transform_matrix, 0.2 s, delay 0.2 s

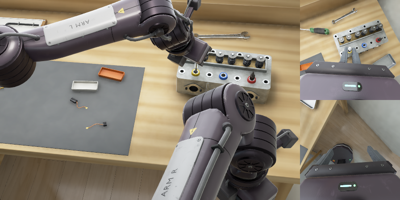R 565 -242 166, 0 0 -100, 0 -100 0, 110. L 772 100 135, 52 16 -84, 28 -96 -1, 12. Camera 286 -410 875, 34 51 -79, 80 -60 -4
right matrix: 1.000 0.000 -0.002 0.565 0.000 -1.000 0.000 -0.242 -0.002 0.000 -1.000 0.166; gripper: 0.110
left matrix: 0.807 0.278 0.521 0.772 0.229 -0.961 0.158 0.100 0.544 -0.008 -0.839 0.135; gripper: 0.012

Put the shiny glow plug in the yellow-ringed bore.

right matrix: 1.000 0.000 -0.001 0.564 0.000 -1.000 0.000 -0.243 -0.001 0.000 -1.000 0.166
left matrix: 0.808 0.278 0.520 0.772 0.228 -0.961 0.159 0.100 0.543 -0.010 -0.839 0.109; gripper: 0.000
